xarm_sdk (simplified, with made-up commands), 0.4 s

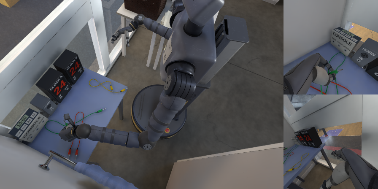R 416 -269 91, 6 81 -58, 100 -7 0, 96, tips 15 -12 123, 21 106 124, 4 106 125, -13 107 122, -28 104 102. L 602 381 72, 33 -55 -77, -67 -71 21, 1, tips 17 -35 124, 16 -57 126, 7 -45 63, -10 -43 56, -22 -42 51. Base. Camera 232 559 1052, -2 -42 -91, -99 -14 9
right.set_servo_cartesian([416.2, -268.9, 91.0, 179.7, -54.4, 86.4])
right.set_gripper_position(850)
right.move_thumb(15.0, -12.0, 123.1)
right.move_index(21.1, 105.6, 124.2)
right.move_middle(4.0, 106.3, 125.3)
right.move_ring(-12.5, 106.7, 121.6)
right.move_little(-28.1, 104.4, 102.2)
left.set_servo_cartesian([602.0, 381.5, 71.8, 164.7, -37.0, -34.3])
left.set_gripper_position(6)
left.move_thumb(17.3, -35.2, 124.3)
left.move_index(15.8, -57.1, 125.9)
left.move_middle(6.5, -44.6, 62.9)
left.move_ring(-10.5, -43.2, 55.5)
left.move_little(-22.1, -42.5, 50.7)
base.move(0.0, 0.0, 0.0)

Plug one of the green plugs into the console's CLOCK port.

right.set_servo_cartesian([416.5, -268.9, 90.6, 179.8, -54.4, 86.4])
right.move_thumb(14.9, -12.0, 123.1)
left.set_servo_cartesian([657.7, 415.2, 71.3, 173.8, -37.5, -23.3])
left.set_gripper_position(0)
left.move_thumb(18.8, -53.5, 117.8)
left.move_index(19.4, -38.9, 118.5)
left.move_middle(6.5, -44.2, 63.6)
left.move_ring(-10.7, -42.9, 55.6)
left.move_little(-21.6, -42.0, 51.0)
